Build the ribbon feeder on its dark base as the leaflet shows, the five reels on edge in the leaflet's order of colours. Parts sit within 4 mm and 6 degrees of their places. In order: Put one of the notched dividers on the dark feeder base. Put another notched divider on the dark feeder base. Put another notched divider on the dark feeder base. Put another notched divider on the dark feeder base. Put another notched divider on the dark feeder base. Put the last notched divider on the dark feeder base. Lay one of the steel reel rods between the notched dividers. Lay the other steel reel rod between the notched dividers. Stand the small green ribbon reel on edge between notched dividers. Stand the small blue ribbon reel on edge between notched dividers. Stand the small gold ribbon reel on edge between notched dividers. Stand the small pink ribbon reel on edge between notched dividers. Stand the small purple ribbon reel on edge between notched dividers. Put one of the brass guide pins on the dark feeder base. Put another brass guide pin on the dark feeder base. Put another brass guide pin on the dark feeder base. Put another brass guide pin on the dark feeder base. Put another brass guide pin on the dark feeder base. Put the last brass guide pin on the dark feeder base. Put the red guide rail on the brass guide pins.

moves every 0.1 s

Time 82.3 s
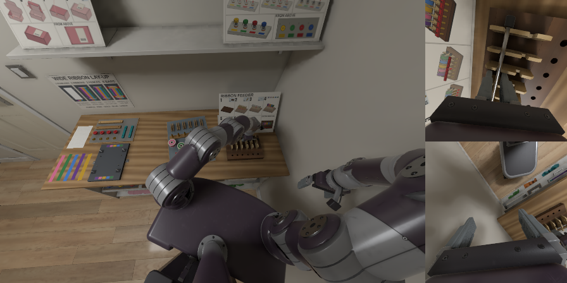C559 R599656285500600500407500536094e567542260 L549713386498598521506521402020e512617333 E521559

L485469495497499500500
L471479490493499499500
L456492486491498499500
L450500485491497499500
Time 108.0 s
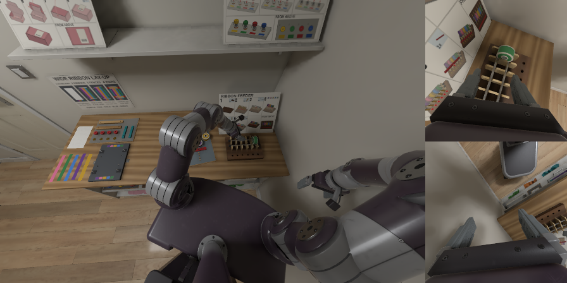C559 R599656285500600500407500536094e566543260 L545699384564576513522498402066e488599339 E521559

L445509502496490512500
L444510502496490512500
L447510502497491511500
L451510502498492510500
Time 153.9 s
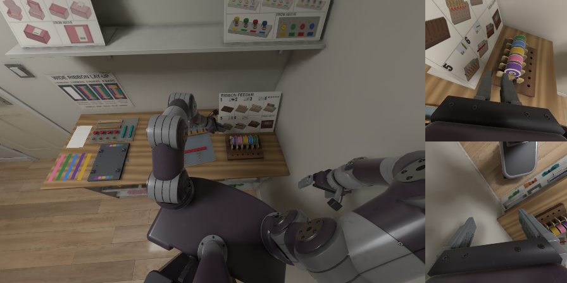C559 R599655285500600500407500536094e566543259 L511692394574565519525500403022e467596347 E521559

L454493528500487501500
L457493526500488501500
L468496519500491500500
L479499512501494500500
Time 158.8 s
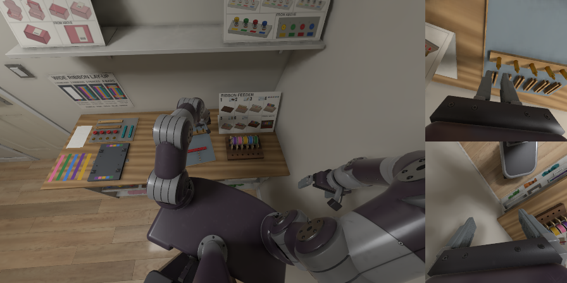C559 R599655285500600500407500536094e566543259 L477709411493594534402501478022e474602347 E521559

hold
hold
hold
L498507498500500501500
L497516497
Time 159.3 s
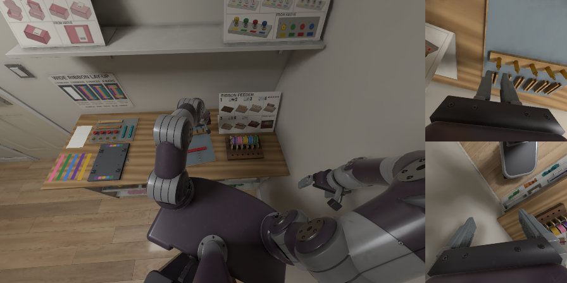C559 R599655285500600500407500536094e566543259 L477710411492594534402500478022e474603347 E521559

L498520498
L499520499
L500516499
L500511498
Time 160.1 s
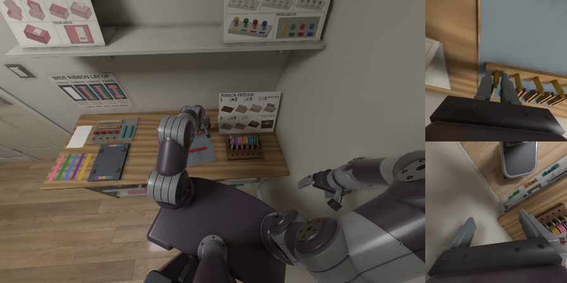C559 R599655285500600500407500536094e566543259 L477721410492594534402500478022e474613347 E521559

L499499499501500500478
hold
L500499499
hold
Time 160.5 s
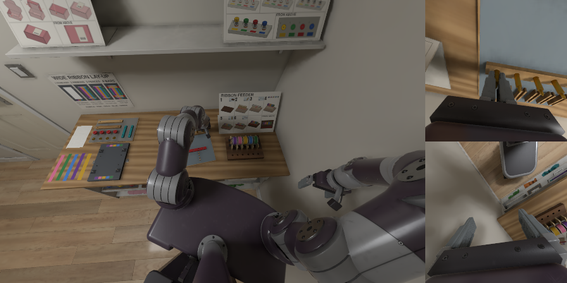C559 R599655285500600500407500536094e566543259 L477721411492593535402500478010e474613347 E521559

L500493499
L500481499
L501470497499500501500
L504464495497500501500
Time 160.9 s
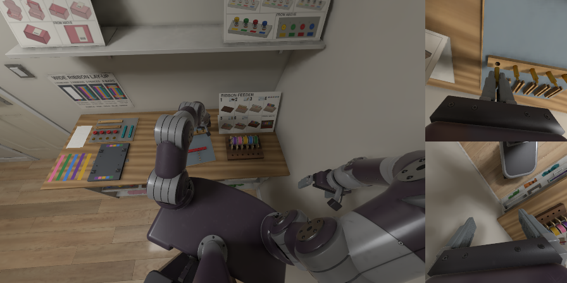C559 R599655284500600500407500536094e566543259 L477711410491594534402499478010e474606346 E521559

L512465489493500500500
L522470481488500500500
L530479474483500501500
L536489470481500501500
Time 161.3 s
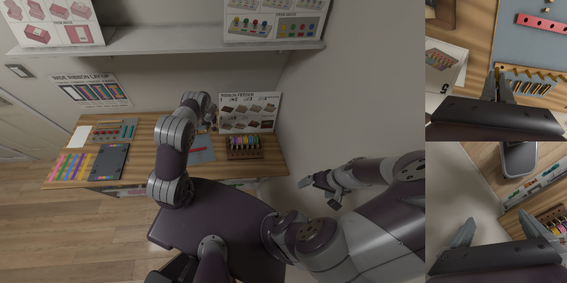C559 R599655285500600500407500536094e566543259 L488700401490598516403494478010e479594346 E521559

L540495468481500500500
L543497467482501500500
L546497466485502500500
L547497468488502500500
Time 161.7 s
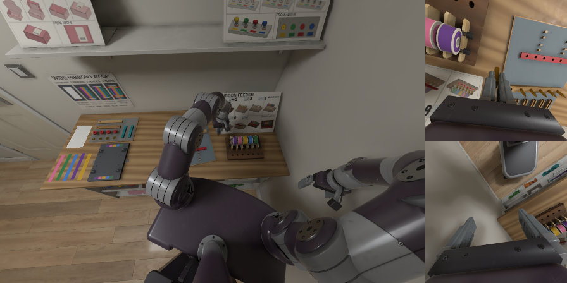C559 R599655285500600500407500536094e565543259 L507699387489599493402488482010e490595345 E521559

Re502500500 L547497470491501500500e529502496
L548497471495502499500e530500493
L548498473498503499500e529501487
L549498475502503499500e528502483
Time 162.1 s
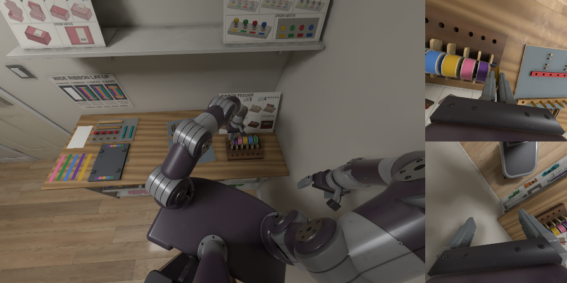C559 R599656285500600500407500536094e566543259 L528699376488599487402487486010e503597341 E521559

L550498477505503498500e528500480
L549498479508503497500
L549498482512503497500
L550498484515504497500
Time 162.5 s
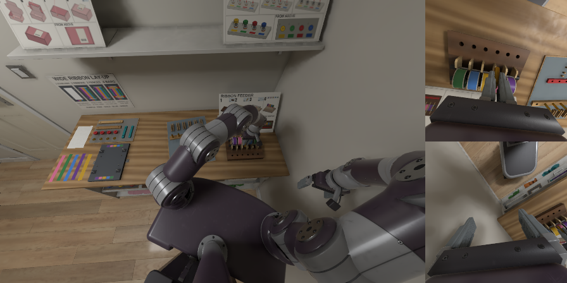C559 R599656285500600500407500536094e566543259 L547699368490600500401491489010e515597332 E521559

L548497485517504496500
L546497487518504496500
L540504490516504496500
L531516492513503497500
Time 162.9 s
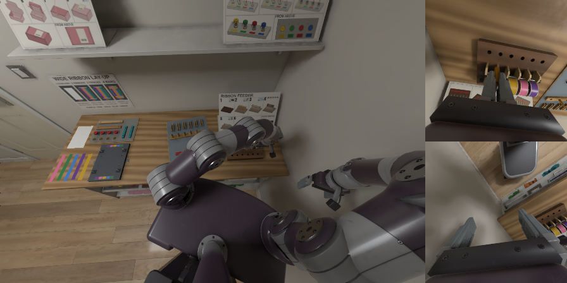C559 R598656285500600500407500536094e565543260 L569701363496596527400498493010e524600320 E521559

L520525494510502498500
L509529497
L502527499
L499521500
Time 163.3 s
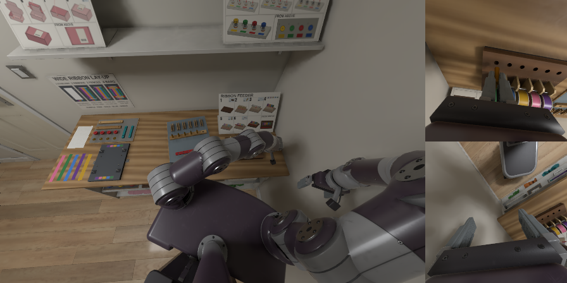C559 R598656285500600500407500536094e565543259 L573713362497594533400499495010e528613316 E521559

L498512500
L498504499
hold
L499499499
hold
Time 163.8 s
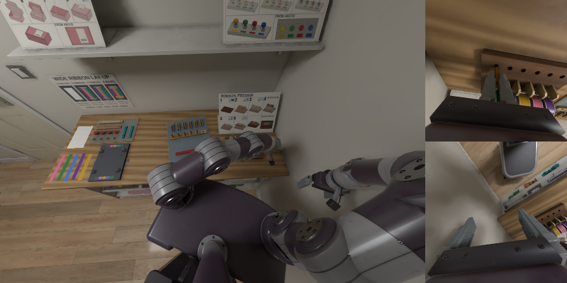C559 R598656285500600500407500536094e565543259 L573715362498594533400499495010e528616317 E521559

L499501500
L500502500502499500500
L501502500
L501500500501500499500
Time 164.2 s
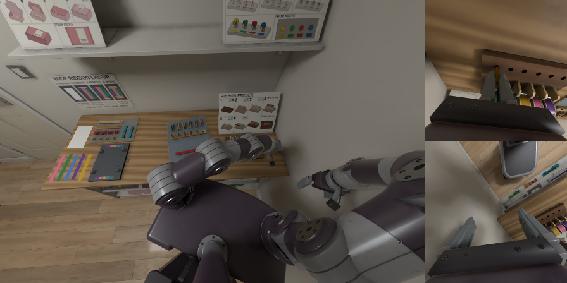C559 R598656285500600500407500536094e566543259 L573716362497594535400499494010e528618316 E521559

hold
hold
L498502499501500500500
L498506499
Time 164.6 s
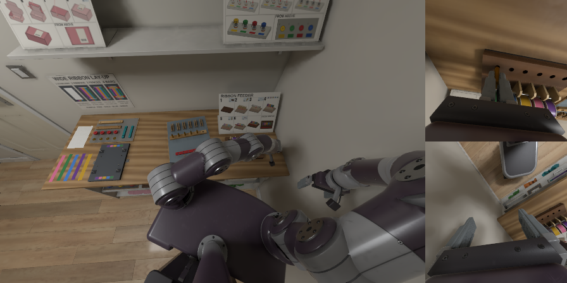C559 R598656285500600500407500536094e566543259 L574716362498593535400500494010e528618316 E521559

L499508499
L499508499
L499505499
hold
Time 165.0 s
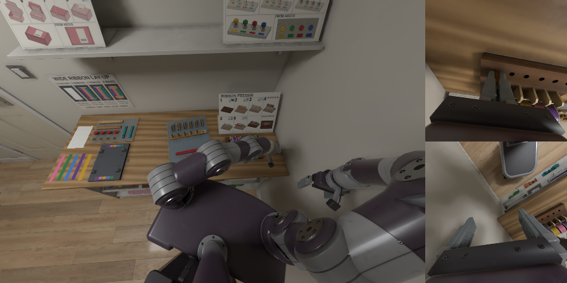C559 R598656285500600500407500536094e565543259 L573720362498593536400500494010e528622316 E521559

hold
hold
hold
L499499499500500500512
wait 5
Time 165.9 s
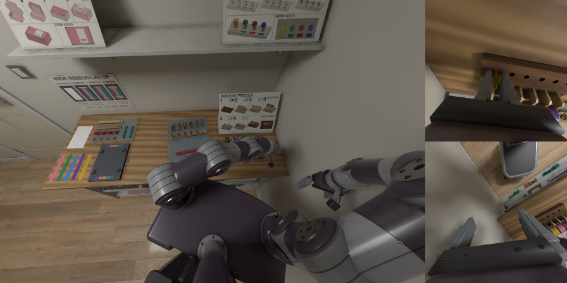C559 R598656285500600500407500536094e566543259 L574720362498593536400500494022e528622316 E521559

hold
hold
L498492500
L498481500
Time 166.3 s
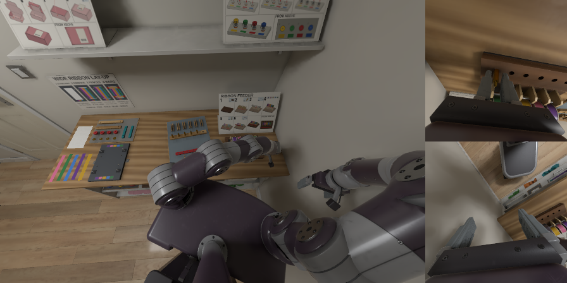C559 R598656285500600500407500536094e565543259 L573718362498593536400500494022e528621316 E521559

L498471500
L496465500
L486465505499499500500
L472471511498498500500
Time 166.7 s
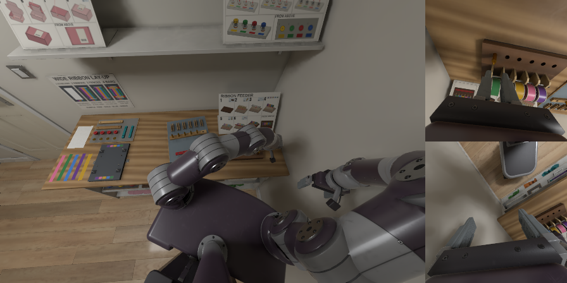C559 R598656285500600500407500536094e565543260 L571705363498593536400501494022e526606317 E521559

L460482516498498500500
L453491519498498500500
L450495520497498500500
L449497520497497501500
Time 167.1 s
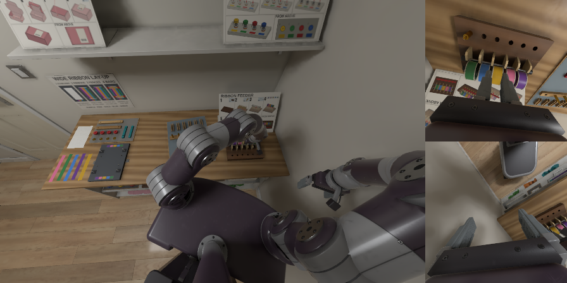C559 R599656285500600500407500536094e566543259 L549700372498595532400501491022e517594323 E521559

L448497521498497501500
L449497520498498500500
L449497520498498500500
L450498520498497501500
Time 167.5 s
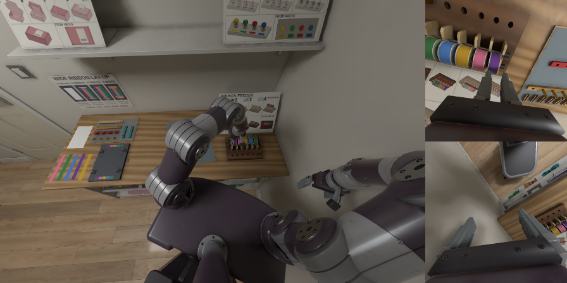C559 R599656285500600500407500536094e566543259 L527699382497596529401501487022e505589332 E521559

L450497521498497501500
L450497521498498500500
L450498521498498500500
L450498520498497500500
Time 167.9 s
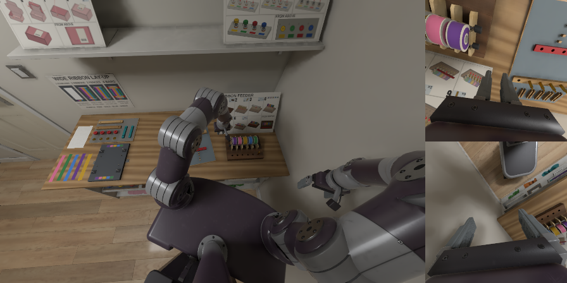C559 R599656285500600500407500536094e566543259 L505699391497597525401501484022e492586340 E521559

L451497520498497500500
L450498521498498501500
L450498521498498501500
L450498521498497500500
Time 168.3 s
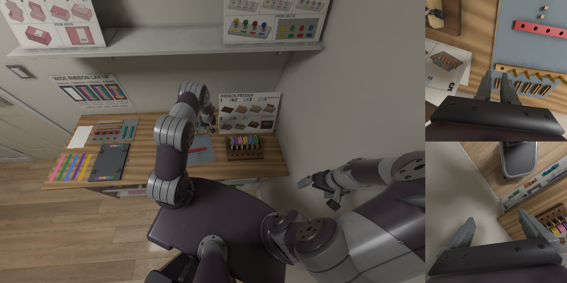C559 R599656285500600500407500536094e566543259 L483698400496598521402500480022e479585348 E521559

L452500520498497500500
L453502519498498501500
L464510515499499501500
L483521507
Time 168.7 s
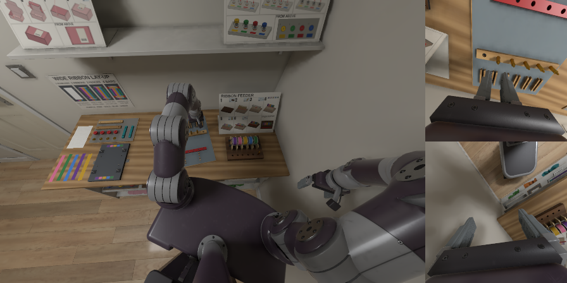C559 R599656285500600500407500536094e566543259 L466702408496598518402500478022e467590353 E521559

L495524502
L500520499
L501512499
L500504499500500500500
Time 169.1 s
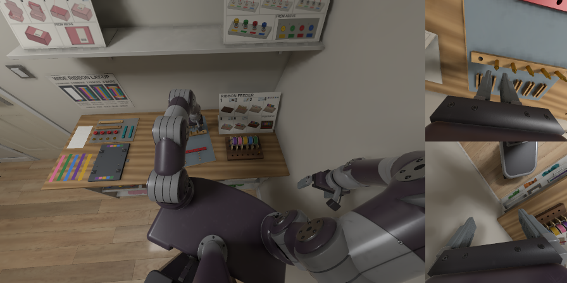C559 R599656285500600500407500536094e566543259 L465710408495598518402499478022e466598355 E521559

L500500499
hold
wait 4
L501499498
hold
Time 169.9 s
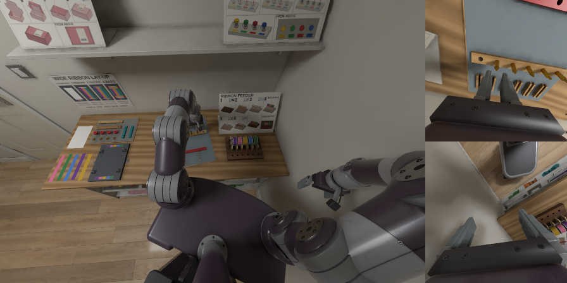C559 R599656285500600500407500536094e566543259 L466710408495598518402499478022e466598355 E521559

L500499499
hold
L499500499
L499507499
L499516499
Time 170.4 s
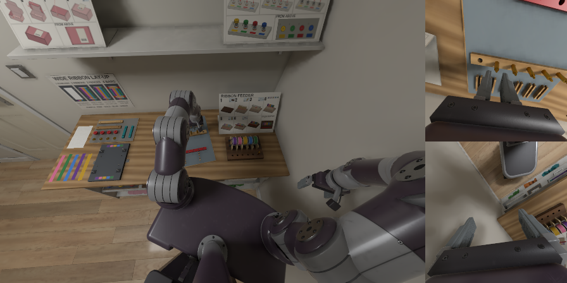C559 R599656285500600500407500536094e566543259 L466711408495598518402499478022e466599355 E521559

L499520499
L499521499
L500517499
L500511499
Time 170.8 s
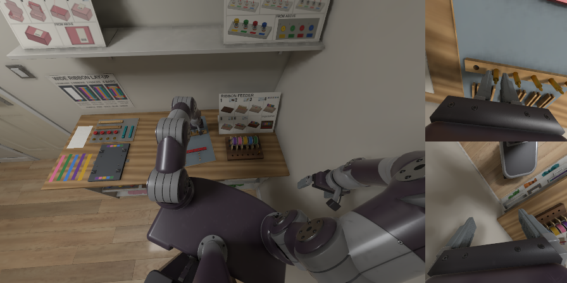C559 R599656284500600500407500536094e566543259 L465721407495598518402499478022e466608356 E521559

L500505499
hold
hold
hold
L500499499500500500478
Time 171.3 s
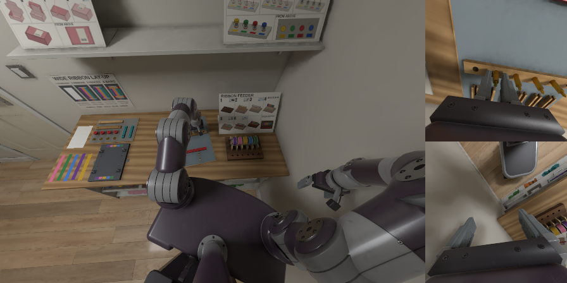C559 R599656285500600500407500536094e566543259 L465722408495598518402499478022e466609356 E521559

hold
hold
hold
L500493499
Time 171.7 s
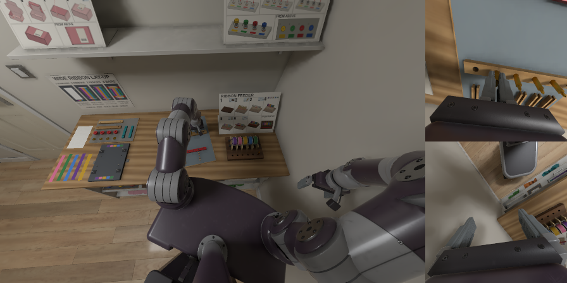C559 R599656285500600500407500536094e566543259 L465722407495598518402499478010e466609356 E521559

L500481499
L501470498
L504465496
L512465491498500500500
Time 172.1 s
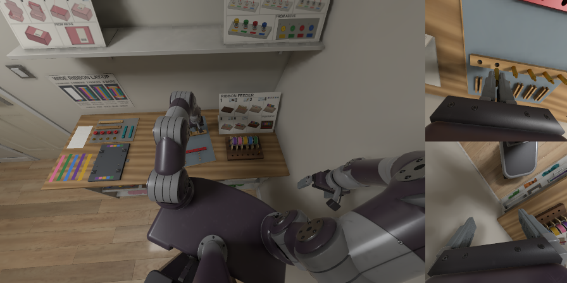C559 R599656284500600500407500536094e566543259 L466711407495598518402499478010e467598354 E521559

L523469484497501499500
L534477477496502499500
L541488472495502499500
L544494471495502499500
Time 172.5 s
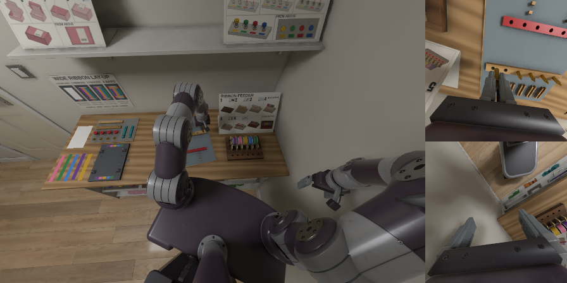C559 R599656285500600500407500536094e566543259 L480701398496599514402499480010e475588350 E521559

L546496470496503499500
L546497471497503498500
L548497472497502498500
L548497473498502499500
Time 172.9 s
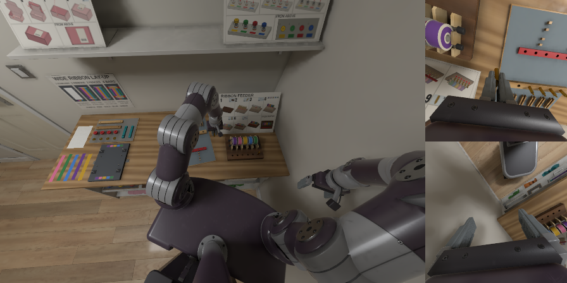C559 R599656285500600500407500536094e566543259 L498700388498599510401500483010e487585345 E521559

L548497474498502500500
L548497475499502499500
L548498476500503499500
L549498478501503499500
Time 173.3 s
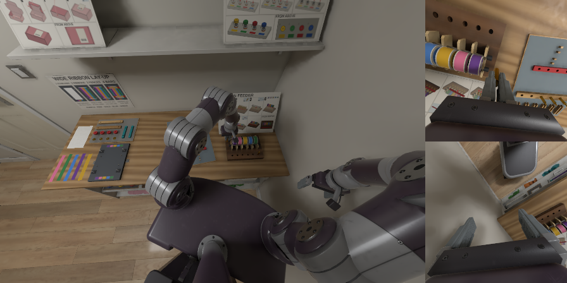C559 R599656285500600500407500536094e566543259 L522699376498600509401499487010e500584338 E521559

L549498479501502499500
L549498480502502500500
L550498482503503500500
L550498483503503499500
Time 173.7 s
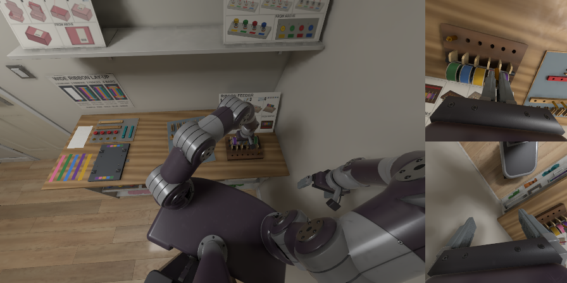C559 R599656285500600500407500536094e566543259 L543698368498599512400499490010e513587330 E521559

L551498484504503499500
L544505486504502499500
L533517489503501499500
L520526493502501499500
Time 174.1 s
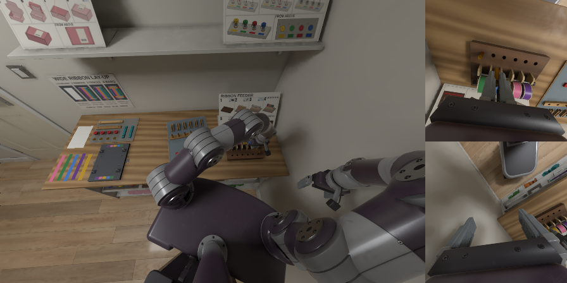C559 R598656285500600500407500536094e565543259 L563701362498598517400499493010e523597323 E521559

L507529497
L500527499
L499520500
L499512499
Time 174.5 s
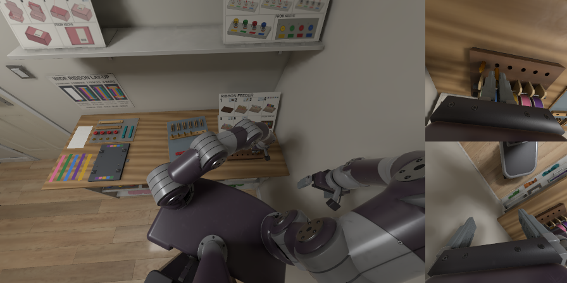C559 R598656285500600500407500536094e566543259 L565713361499598518400500494010e525607323 E521559

hold
hold
hold
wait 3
L498499500
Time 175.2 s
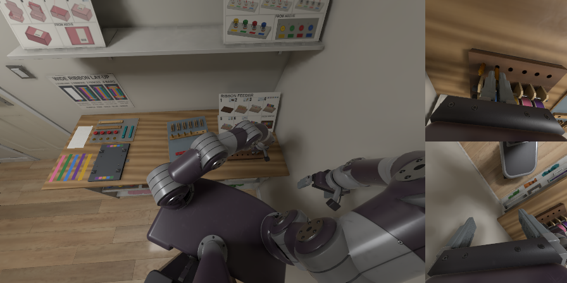C559 R598656285500600500407500536094e566543259 L565714361499598518400500494010e525608323 E521559

L497499500
hold
hold
hold
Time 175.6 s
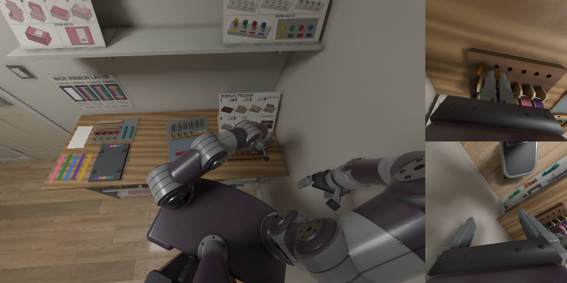C559 R598656285500600500407500536094e566543259 L565714361499598518400500494010e525608323 E521559

L499502500
L500505500500500501500
L500504500
hold
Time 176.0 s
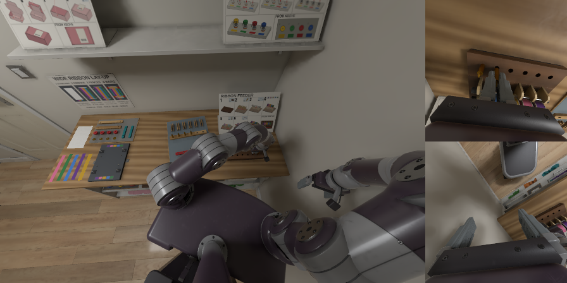C559 R598656285500600500407500536094e565543259 L565716362498598518400499494010e525611323 E521559

hold
hold
L498502499
L498506499
L498508499
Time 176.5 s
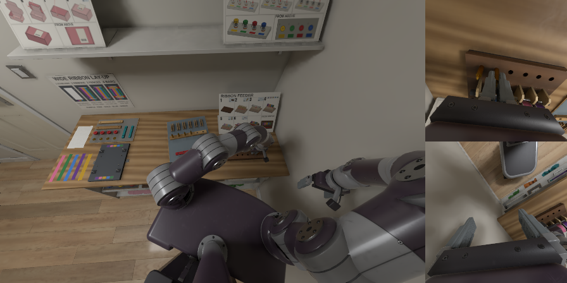C559 R598656285500600500407500536094e566543259 L565718362498598518400499494010e525612323 E521559

L499508499
L498505499501500500500
hold
hold
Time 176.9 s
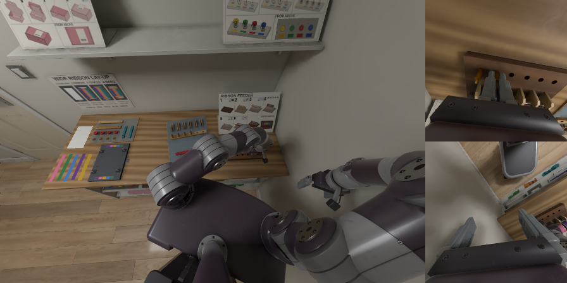C559 R598656285500600500407500536094e565543259 L565720361499598519400500494010e525614323 E521559

hold
hold
L498499499500500500512
hold
hold
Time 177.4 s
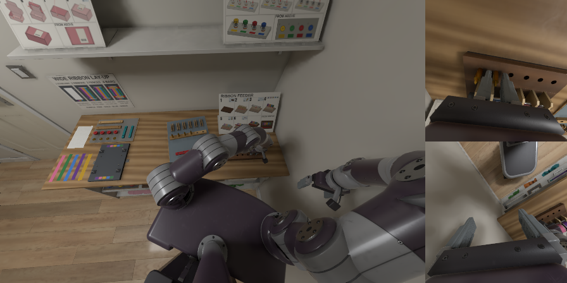C559 R598656285500600500407500536094e566543259 L564720361499598519400500494022e525614323 E521559

hold
L500493500
L500481500
L498470500
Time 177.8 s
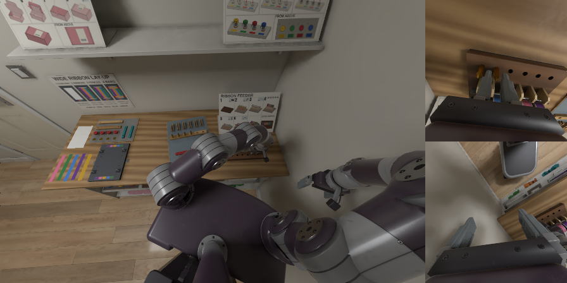C559 R598656285500600500407500536094e565543259 L565716361499598519400500494022e525611323 E521559

L495464501
L486465505
L471473510499499500500
L459482515499498501500
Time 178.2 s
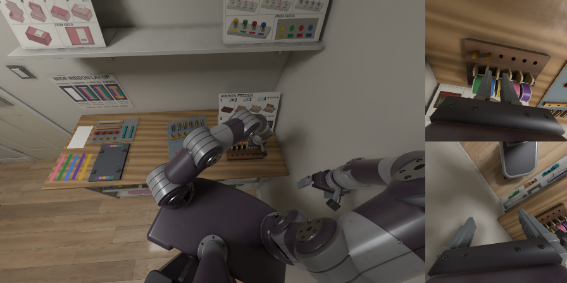C559 R598656285500600500407500536094e565543260 L556702365499598519400500493022e521596325 E521559

L452490519500497501500
L448495520500497500500
L448497519500498500500
L448497519500498501500
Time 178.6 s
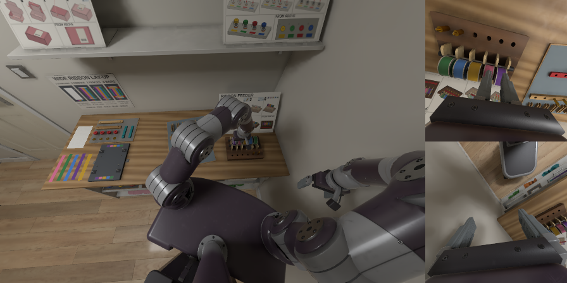C559 R599656285500600500407500536094e566543259 L534700373498598519401500490022e510588331 E521559

L449497520500497501500
L449497520500497501500
L448498520500498501500
L448498519500498501500
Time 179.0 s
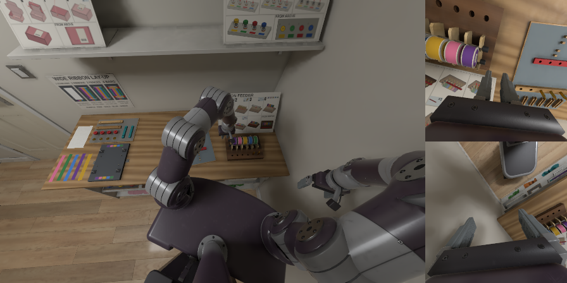C559 R599656285500600500407500536094e566543259 L512699382497598518401500487022e497584339 E521559

L448498519500497501500
L449497520
L448497520501498500500
L449498520501497500500
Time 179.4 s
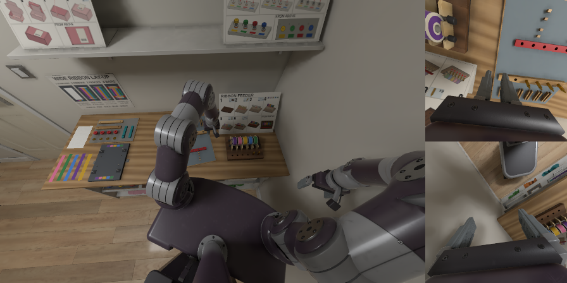C559 R599656285500600500407500536094e566543259 L490698391497598518401500483022e483582345 E521559

L449498520500497501500
L448498520
L448498520500498501500
L449499520501497501500
